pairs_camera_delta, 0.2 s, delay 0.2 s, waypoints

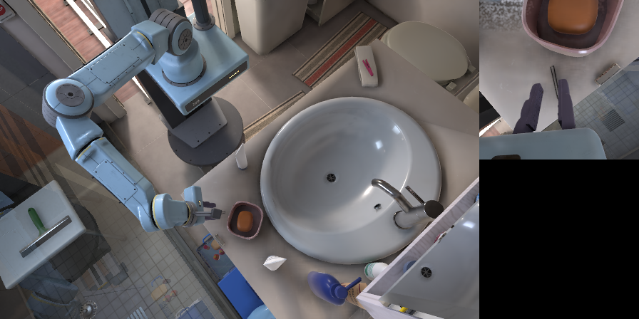R -79 164 868, 62 18 77, 16 92 -35, 24. Camera 1755, -8 -34 -94

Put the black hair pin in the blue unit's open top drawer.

position x=+0 y=+2 z=+3 rotation rx=+0.0 ry=+0.0 rz=+0.1 grip=+4
